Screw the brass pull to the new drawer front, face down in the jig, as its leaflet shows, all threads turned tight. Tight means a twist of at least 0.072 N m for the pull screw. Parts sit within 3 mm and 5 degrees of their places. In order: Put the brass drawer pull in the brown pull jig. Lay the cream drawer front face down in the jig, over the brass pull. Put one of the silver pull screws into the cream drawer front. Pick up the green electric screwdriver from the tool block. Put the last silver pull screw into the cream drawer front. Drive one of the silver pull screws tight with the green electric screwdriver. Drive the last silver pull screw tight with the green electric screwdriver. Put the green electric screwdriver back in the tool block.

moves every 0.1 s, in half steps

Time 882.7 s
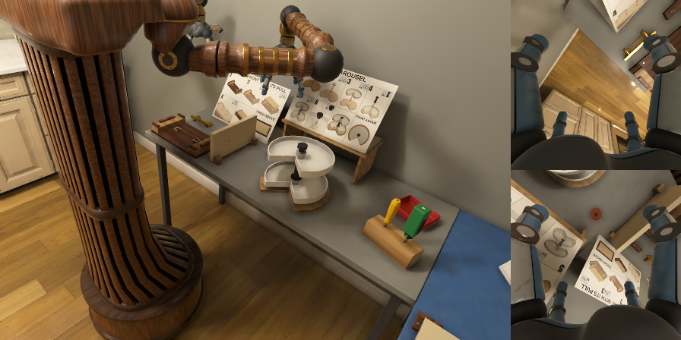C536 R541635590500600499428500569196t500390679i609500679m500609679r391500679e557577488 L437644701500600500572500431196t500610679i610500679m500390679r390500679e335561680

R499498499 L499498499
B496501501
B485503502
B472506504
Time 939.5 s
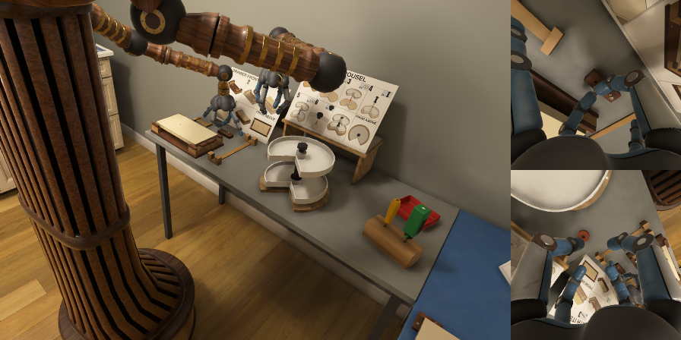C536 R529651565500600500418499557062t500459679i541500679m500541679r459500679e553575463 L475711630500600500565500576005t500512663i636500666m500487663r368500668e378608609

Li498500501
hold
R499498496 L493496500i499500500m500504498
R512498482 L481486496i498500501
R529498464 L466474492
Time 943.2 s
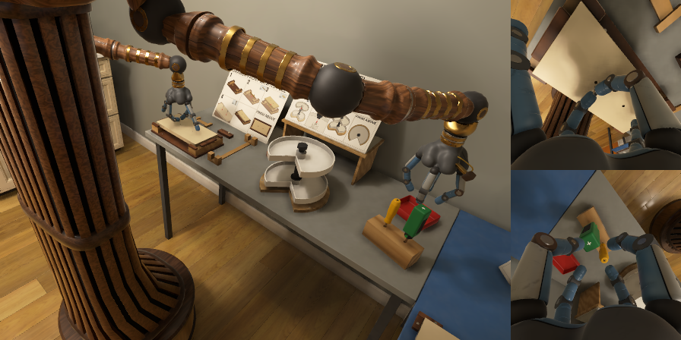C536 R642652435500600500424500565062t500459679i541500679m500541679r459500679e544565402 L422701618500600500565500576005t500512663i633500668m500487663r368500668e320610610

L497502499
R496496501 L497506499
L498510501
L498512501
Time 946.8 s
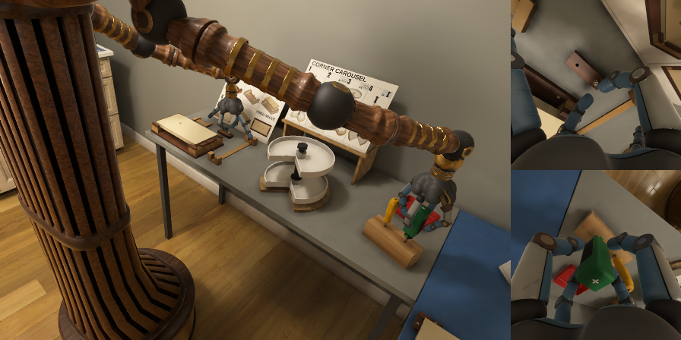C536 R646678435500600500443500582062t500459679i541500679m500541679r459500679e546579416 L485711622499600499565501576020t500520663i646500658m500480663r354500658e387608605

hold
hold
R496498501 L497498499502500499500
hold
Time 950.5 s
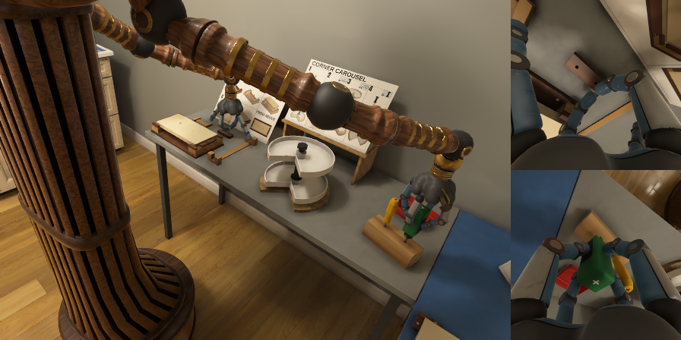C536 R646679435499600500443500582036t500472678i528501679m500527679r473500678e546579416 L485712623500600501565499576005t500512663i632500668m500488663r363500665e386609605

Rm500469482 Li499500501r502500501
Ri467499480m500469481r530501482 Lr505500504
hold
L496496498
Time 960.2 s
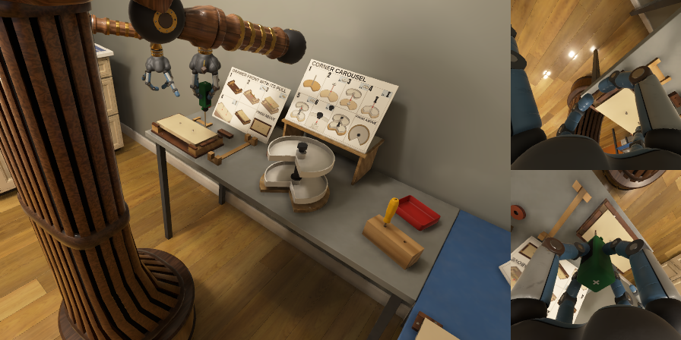C536 R456651589500600500424500565035t500472678i528501679m500527679r473500678e532575517 L387680665501600499565500576020t500520663i646500657m500481663r354500657e298589613

R438520551t498521489e445514561 L439474568
R442518549t498521489 L458480548
R452514540t498521489 L476488526
R467510527t498521489 L490494507
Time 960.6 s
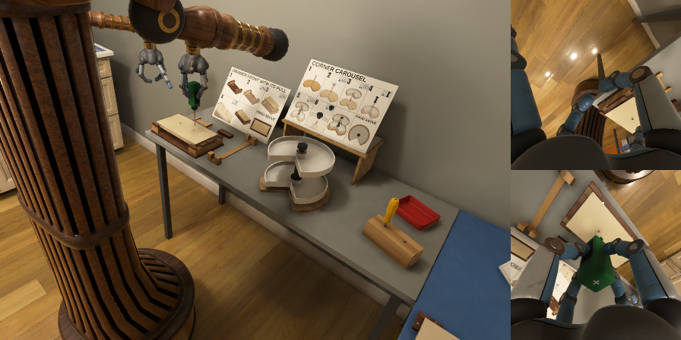C536 R443656600500600500424500565035t500472678i528501679m500527679r473500678e520578530 L377676677501600499565500576020t500520663i646500657m500481663r354500657e296585613

R482504512t498521489
R494498502t498521489
Rt498521489
Rt498521489i468500481
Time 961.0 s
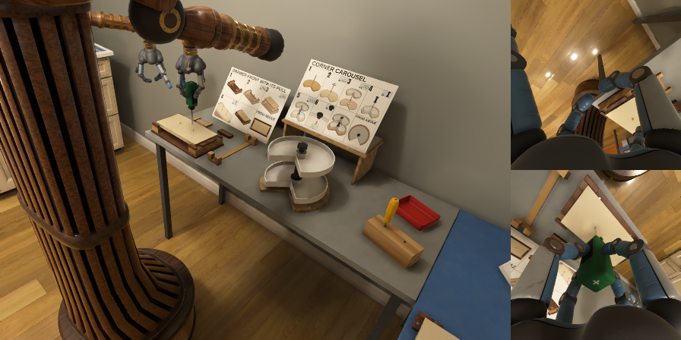C536 R440657603500600501424499565035t500472678i528501679m500527679r473500678e518578532 L376676677500600500565500576020t500520663i646500657m500481663r354500657e295585613

Rt498521489
Rt498521489
Rt498521489
R503496493t498521489 L504496495
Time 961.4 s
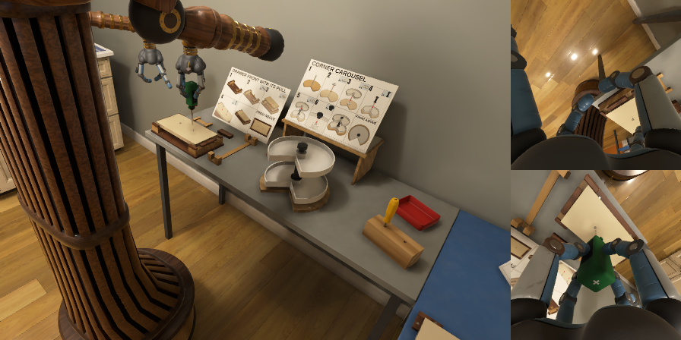C536 R440657603500600501424499565035t500472678i528501679m500527679r473500678e518578532 L376676677500600500565500576020t500520663i646500657m500481663r354500657e295585613

R504496492t498521489
Rt498521489 L501496494
Rt498521489
Rt498521489
Rt498521489
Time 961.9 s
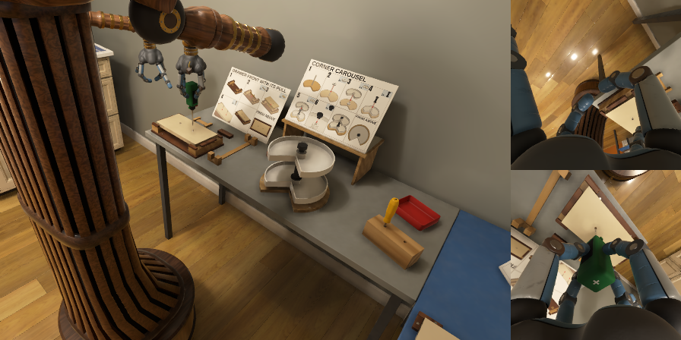C536 R441657602500600501424499565035t500472678i528501679m500527679r473500678e518579531 L377676677500600500565500576020t500520663i646500657m500481663r354500657e295585613

R499500498t498521489
R500508500t498521489
R500514500t498521489
R501516497t498521489
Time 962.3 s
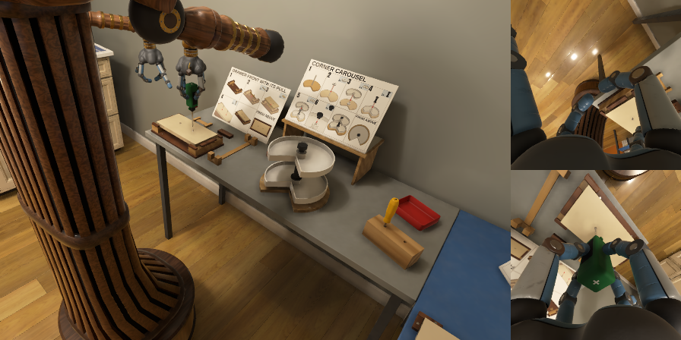C536 R441659603500600501424499565035t500472678i528501679m500527679r473500678e517580531 L377676677500600500565500576020t500520663i646500657m500481663r354500657e295585613

R501516497t498521489
R501514497t498521489i468501481e495502503
R501512497t498521489
R501510497t498521489
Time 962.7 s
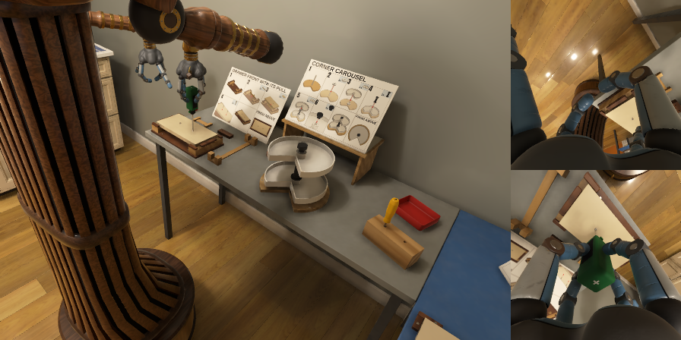C536 R441663603500600501424499565035t500472678i528501679m500527679r473500678e517581531 L377676677500600500565500576020t500520663i646500657m500481663r354500657e295585613

R499510496t498521489
R499512496t498520489
Rt498520489
R502512496t498520489i468500481r528503484
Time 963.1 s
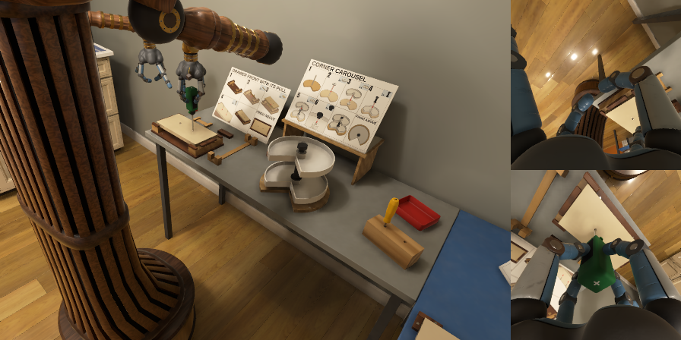C536 R440664603500600501424499565035t500472678i528502679m500527679r473501678e517581531 L377676677500600500565500576020t500520663i646500657m500481663r354500657e296585613

Rt498520489
Rt498520489
R499512496t498520489r528502484
Rt498520489
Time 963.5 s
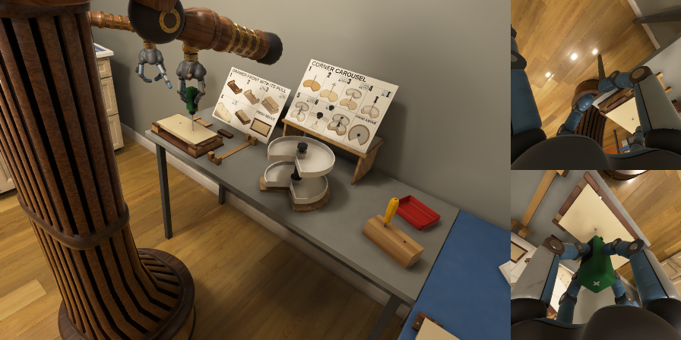C536 R441664603500600501424499565035t500472678i528502679m500527679r473501678e517581531 L377676677500600500565500576020t500520663i646500657m500481663r354500657e296585613

R501512494t498520489
Rt498520489
Rt498520489
Rt498520489
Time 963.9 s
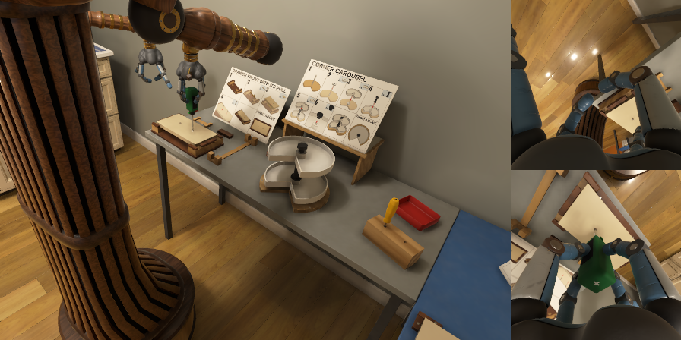C536 R441664603500600501424499565035t500472678i528502679m500527679r473501678e517582531 L377676677500600500565500576020t500520663i646500657m500481663r354500657e296585613

Rt498520489
Rt498520489
Rt498520489
Rt498520489
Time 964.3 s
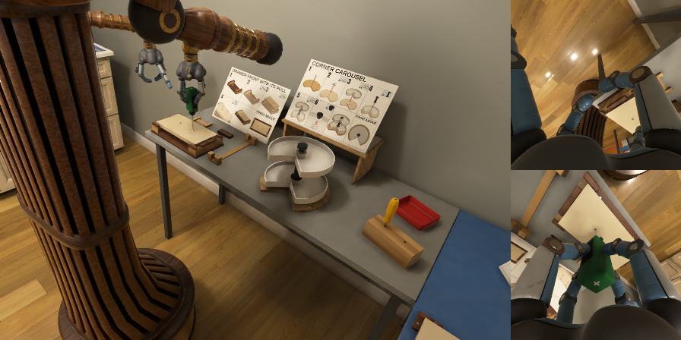C536 R441664603500600501424499565035t500472678i528502679m500527679r473501678e517582531 L377676677500600500565500576020t500520663i646500657m500481663r354500657e296585613

Rt498520489
Rt498520489m501468480
Rt498520489
Rt498519489
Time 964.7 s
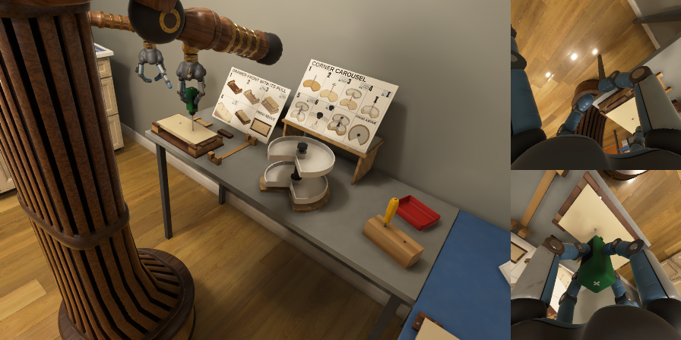C536 R441664603500600501424499565035t500472678i528502679m500527678r473501678e517582531 L377676677500600500565500576020t500520663i646500657m500481663r354500657e296585613

R501510497t498519490i469500482
Rt498519490
Rt498520490
Rt497519490
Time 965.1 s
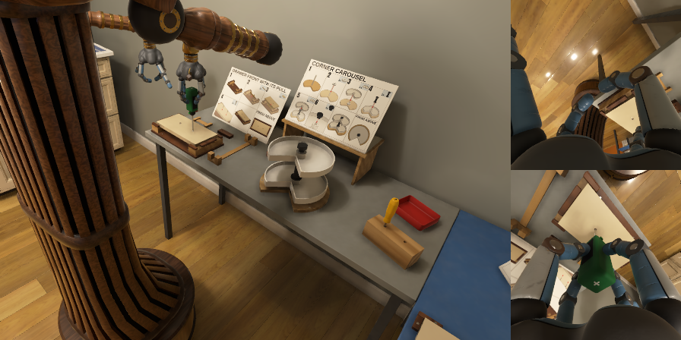C536 R441664603500600501424499565035t500472678i528502679m500527678r473501678e517582531 L377676677500600500565500576020t500520663i646500657m500481663r354500657e296585613

R501508494t497519490
Rt497520490
Rt497520490
Rt497520490
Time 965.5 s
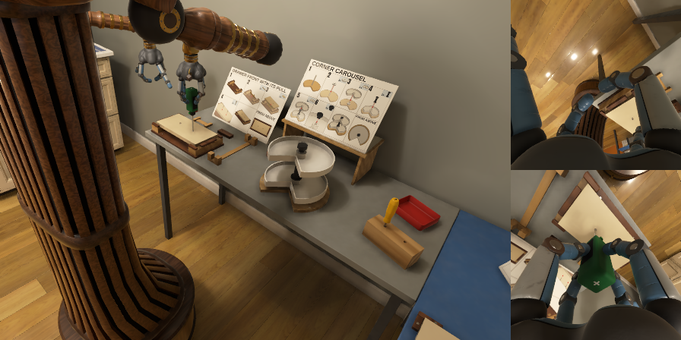C536 R441665603500600501424499565035t500472678i528501679m500527678r473501678e517582531 L377676677500600500565500576020t500520663i646500657m500481663r354500657e296585613

Rt497520490
Rt497520490
R501508497t497520490
Rt497520490
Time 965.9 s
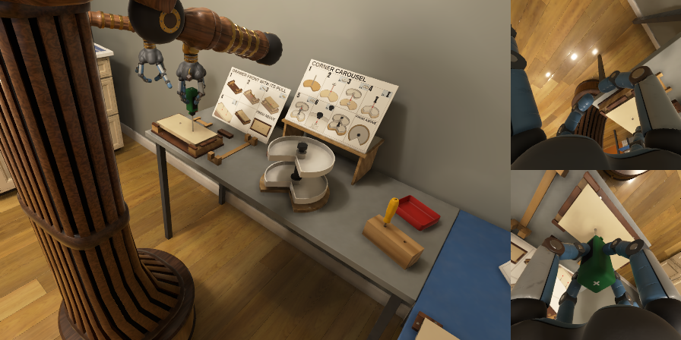C536 R441665603500600501424499565035t500472678i528501679m500527678r473501678e517582531 L377676677500600500565500576020t500520663i646500657m500481663r354500657e296585613

Rt497520490
Rt497520490r529502484
Rt497520490i469502482r530501483
Rt497520490m497468481r529499483
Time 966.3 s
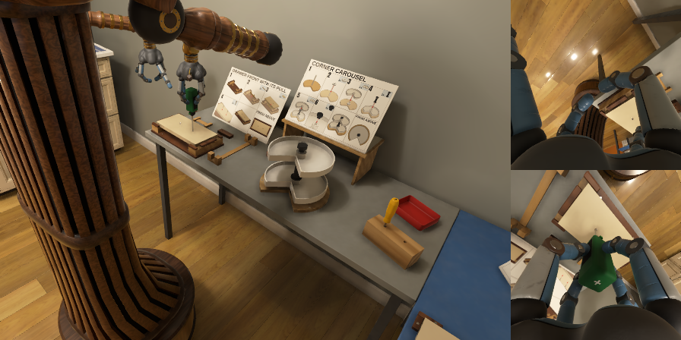C536 R441665603500600501424499564035t500473678i530498679m506527678r476505677e517582531 L377676677500600500565500576020t500520663i646500657m500481663r354500657e296585613

Rt498519490i467507482m493468481r527496484
Rt498519490i466510481m489468481r526493485
Rt498519490m488468481r525492485
R501504494503482501500t498519490i465511481m487468481r525491485
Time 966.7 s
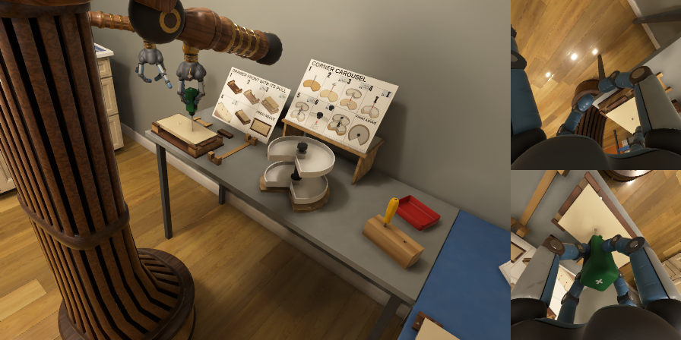C536 R441665603500600501423499564035t500473678i532496679m509527678r477506677e516582531 L377676677500600500565500576020t500520663i646500657m500481663r354500657e295585613

R501500494503448501500t498519490i465512480m486468480r525490484
R502496496502440499500t498519489i466511480r524491485e501476509
R501494497502450499500t498519490r524495487
R501492497502460499500t498520490i470504482m498468481r526499486
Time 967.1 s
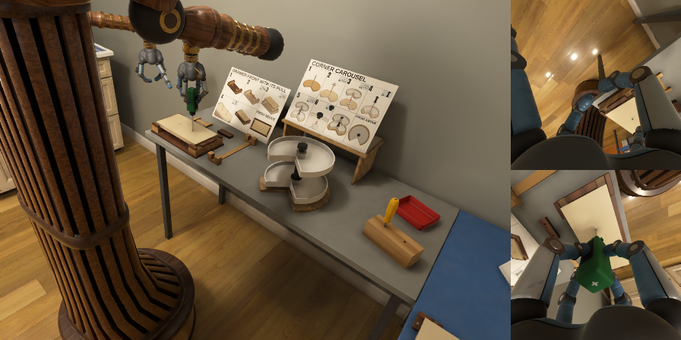C536 R441665603500600501404499529035t500472678i526505678m495527678r471498679e517578532 L377676677500600500565500576020t500520663i646500657m500481663r354500657e295585613

R499490496501466502500t498520489i472502483m502467480r528502485
R499490496499470503500t498520489i473500483m504467480r529503484
R501494494500474500500t498520489m505468480r530504483
R501492497500480500500t498520490i473499484r531504483
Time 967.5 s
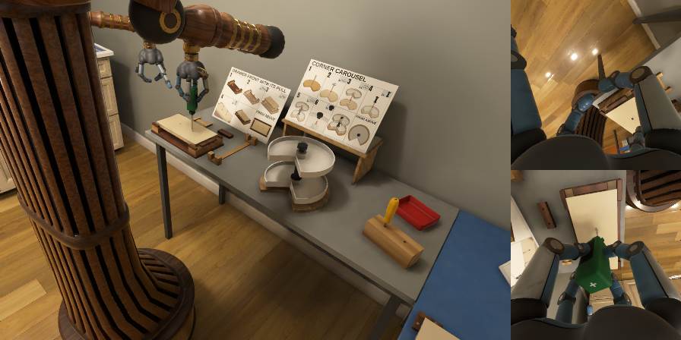C536 R441664603499600501400499505035t500472678i525505677m494527678r471498679e518576532 L377676677500600500565500576020t500520663i646500657m500481663r354500657e295585613

R501488497500490500500t497520490
R501488497500496500500t497520489i473499484m505468480r531504482
Rt497520489i473499484r531505482
Rt497520489r532505482
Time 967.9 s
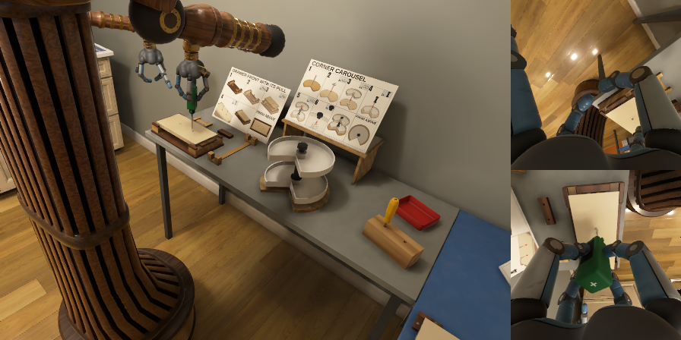C536 R441662603499600501400499499035t500472678i526504678m496527678r471499679e518575532 L377676677500600500565500576020t500520663i646500657m500481663r354500657e295585613

Rt497520489i473499484m505468481
Rt497520489r532505481
R501492497t497520489i472499484
R501486497t497520489e497488507
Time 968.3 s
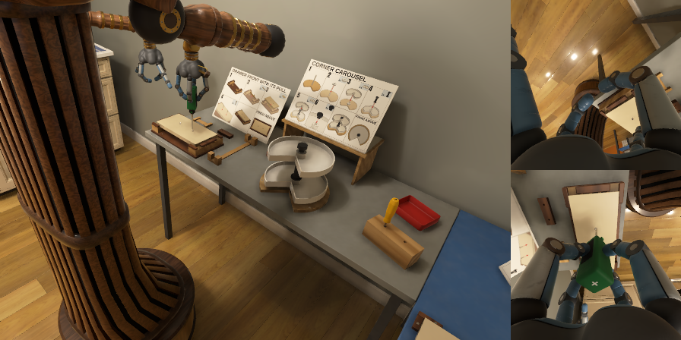C536 R441662603499600501400499499035t500472678i527502678m498527678r472500679e518575532 L377676677500600500565500576020t500520663i646500657m500481663r354500657e295585613

R495478503500508500500t497520489i471499483
R483474511500518500500t497520489
R467478522500536500500t497520489
R451486535500554500500t497520489 L501498497
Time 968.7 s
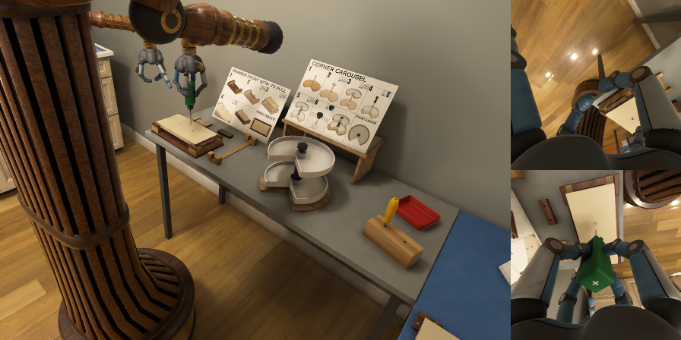C536 R437658606499600501401499515035t500472678i528502679m499527678r473501678e515574536 L377676677500600500565500576020t500520663i646500657m500481663r354500657e295585613

R443492544500562500500t497520489e437508545
R443496544500564500500t497520489e432506546
R454496536502554499500t497520489
R469496521503538501500t497520489
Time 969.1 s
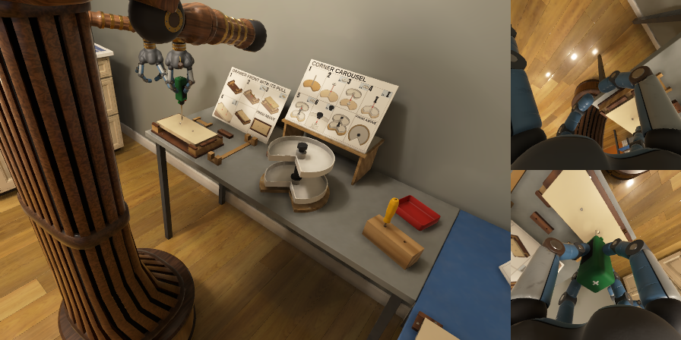C536 R425657616500600501418500557035t500472678i528502679m499527678r473501678e502575545 L377676677500600500565500576020t500520663i646500657m500481663r354500657e295585613

R483494511503522501500t497520489
Rt497520489
Rt497520489
Rt497520489
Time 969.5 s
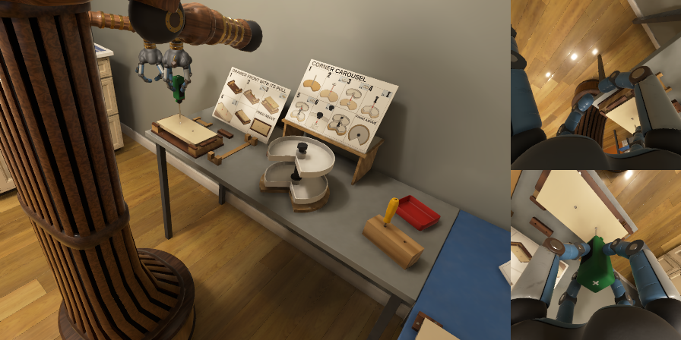C536 R423657618500600502424499565035t500472678i528502679m499527678r473501678e499576546 L377676677500600500565500576020t500520663i646500657m500481663r354500657e296585613

Rt497520489
R499502498t497520489
R497510499t497520489
R499518498t497520489
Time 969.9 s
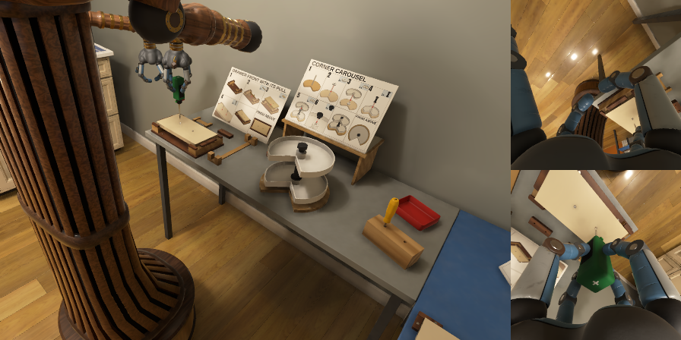C536 R422658618500600502424499565035t500472678i528502679m499527678r473501678e499577546 L377676677500600500565500576020t500520663i646500657m500481663r354500657e295585613

R501520497t497520489
R501516497t497520489
R501512497t497520489
R501512497t497520489
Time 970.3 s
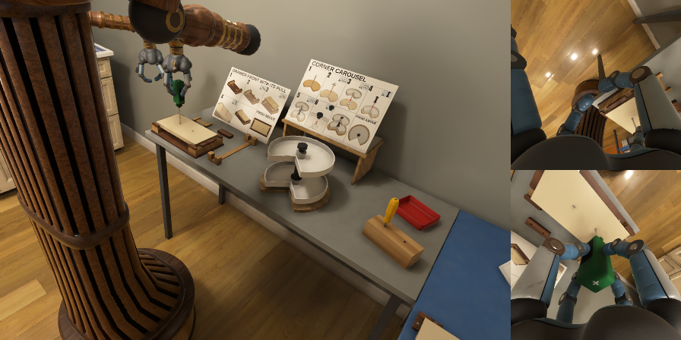C536 R422663618500600502424499565035t500472678i528502679m499527678r473501678e498579546 L377676677500600500565500576020t500520663i646500657m500481663r354500657e295585613

R501510497t497520489
R501512494t497520489r530504483
R501516494t497520489r529504483e494504502
R502516496t497519489r528503484
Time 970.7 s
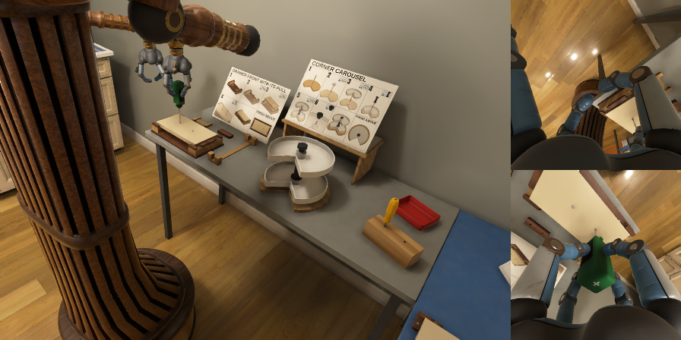C536 R422664618500600502424499565035t500473678i528502678m499527678r473501678e498580546 L377676677500600500565500576020t500520663i646500657m500481663r354500657e296585613

Rt500520489i468498481m501468481r530499482
hold
R501516494
R501516494
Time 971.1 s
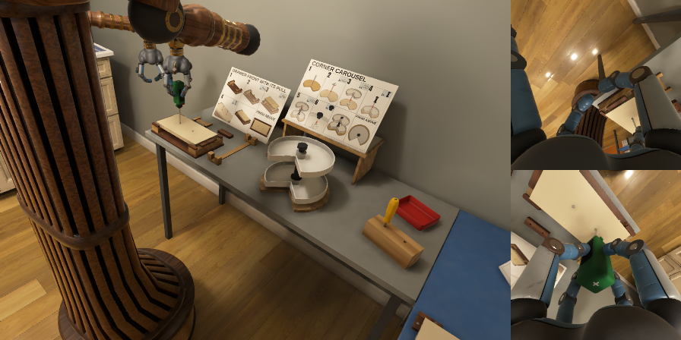C536 R422664619500600502424499565035t500472678i528501678m499527678r473500678e498579546 L377676677500600500565500576020t500520663i646500657m500481663r354500657e296585613

hold
hold
hold
hold
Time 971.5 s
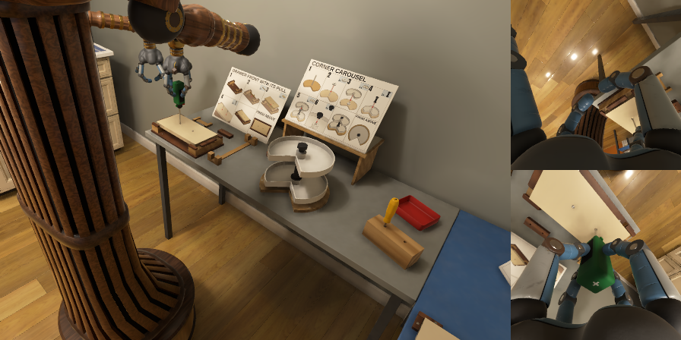C536 R422664618500600502424499565035t500472678i528501678m499527678r473500678e498579546 L377676677500600500565500576020t500520663i646500657m500481663r354500657e296585613

hold
hold
hold
R499514496
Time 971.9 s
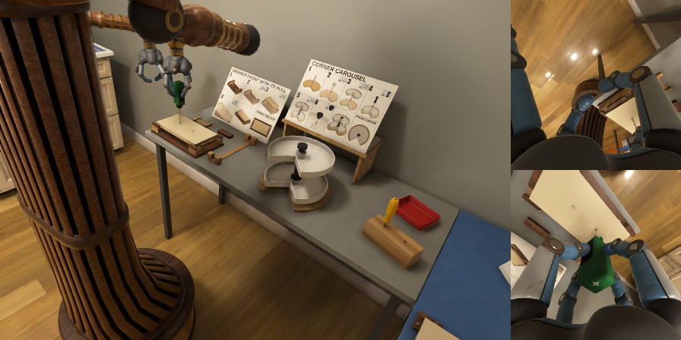C536 R422664618500600502424499565035t500472678i528501678m499527678r473500678e498580546 L377676677500600500565500576020t500520663i646500657m500481663r354500657e296585613

hold
hold
hold
hold
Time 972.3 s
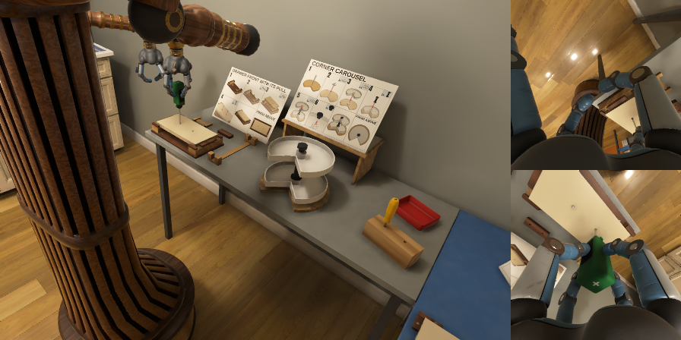C536 R422664619500600502424499565035t500472678i528501678m499527678r473500678e497580546 L377676677500600500565500576020t500520663i646500657m500481663r354500657e296585613

hold
hold
R501512494
hold
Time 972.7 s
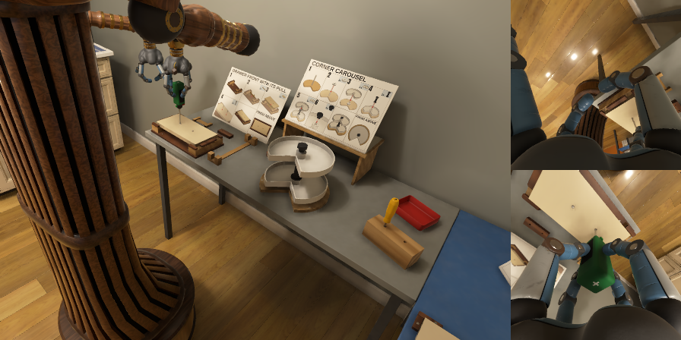C536 R422665619500600502424499565035t500472678i528501678m499527678r473500678e497580546 L377676677500600500565500576020t500520663i646500657m500481663r354500657e296585613

R502512496
hold
hold
hold
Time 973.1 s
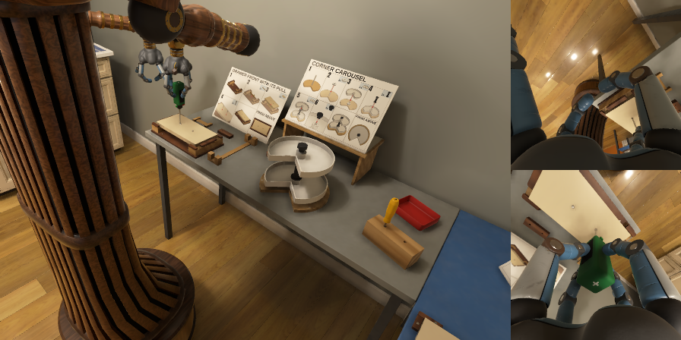C536 R422665619500600502424499565035t500472678i528501678m499527678r473500678e497580546 L377676677500600500565500576020t500520663i646500657m500481663r354500657e296585613

hold
hold
hold
Ri468500482m499469482r529498483
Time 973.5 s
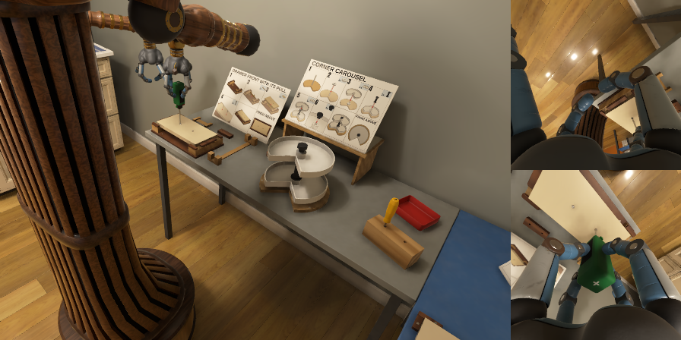C536 R422665619500600502423499564035t500472678i528500678m501527678r473501678e497580546 L377676677500600500565500576020t500520663i646500657m500481663r354500657e296585613

R501512494
hold
Ri467502481m496469482
Ri467504481r527495484
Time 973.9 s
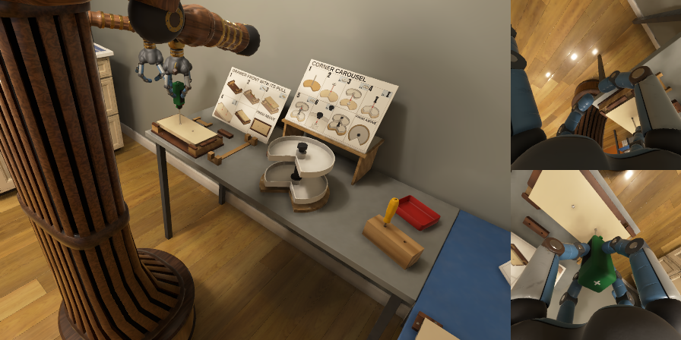C536 R422665619500600502423499564035t500472678i530498679m504527678r475503677e498580546 L377676677500600500565500576020t500520663i646500657m500481663r354500657e296585613

Rm492469482
Ri466507481m490469482r526492485
hold
Ri465508480m489469481r525491485
R501508494500484500500
